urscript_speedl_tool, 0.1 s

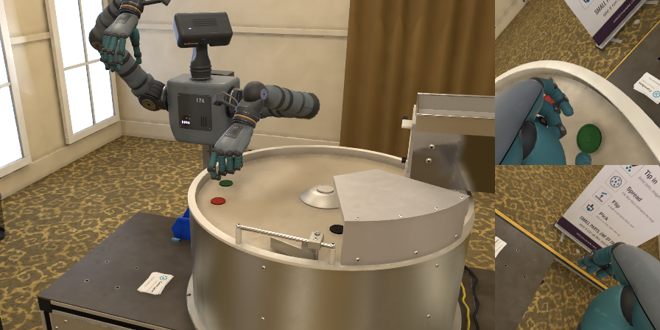R -337 233 1369, 0 100 0, -32 0 -95, 96, tips 15 -12 123, 21 106 124, 4 106 125, -13 107 122, -28 104 102. L -53 471 1106, -1 100 0, 56 0 83, 29, tips 16 -17 107, 16 -78 108, 6 -43 74, -9 -40 64, -22 -39 59. Camera 1611, 0 37 93, 100 0 0

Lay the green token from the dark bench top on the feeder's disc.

speedl(in_tool([0.000, 0.000, 0.000, 0.00, 0.00, 0.00]), a=5) # right
rq_move(0) # right
set_thumb([0.000, 0.000, 0.000]) # right
set_index([0.000, 0.000, 0.000]) # right
set_middle([0.000, 0.000, 0.000]) # right
set_ring([0.000, 0.000, 0.000]) # right
set_little([0.000, 0.000, 0.000]) # right
speedl(in_tool([0.035, 0.071, -0.156, 0.00, 0.00, 0.00]), a=5) # left
rq_move(180) # left
set_thumb([0.000, 0.000, 0.000]) # left
set_index([0.000, 0.000, 0.000]) # left
set_middle([0.000, 0.000, 0.000]) # left
set_ring([0.000, 0.000, 0.000]) # left
set_little([0.000, 0.000, 0.000]) # left
